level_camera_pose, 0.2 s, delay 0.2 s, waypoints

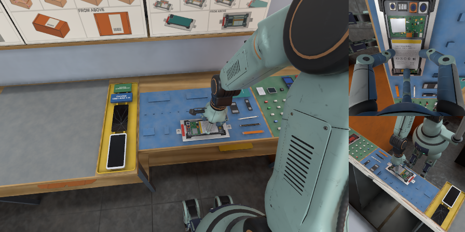R 157 628 347, 0 100 0, 41 0 91, 56, tips 0 -37 146, 31 20 146, -30 17 145. Base. Camera 1488, 0 85 53, 100 0 0
R539657337500600500541500591056t500500500i500500500m500500500 B500500500

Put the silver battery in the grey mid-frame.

R539657337500600500541500591082t500488500i513505501m488507501
